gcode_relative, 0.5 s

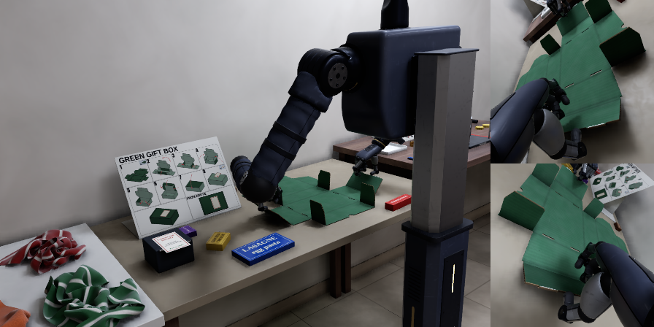R 457 -311 55, 3 9 -100, 21 97 9, 27, tips 16 19 106, 16 77 108, 6 44 74, -10 40 66, -21 39 60. L 435 171 54, 3 -9 -100, -30 95 -9, 27, tips 17 -18 106, 16 -77 108, 6 -44 74, -10 -40 66, -21 -39 59. Base. Camera -809 959 658, 84 -47 -28, -51 -86 -7

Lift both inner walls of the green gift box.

T1 G91 G1 X0.7 Y0.5 Z0.8 A0.0 B0.0 C0.0 S25.7
T1 M100 (thumb) -0.4 -2.2 0.9
T2 G91 G1 X-0.4 Y-0.9 Z0.6 A0.0 B0.0 C0.0 S24.6
T2 M100 (thumb) -0.9 0.4 -0.1
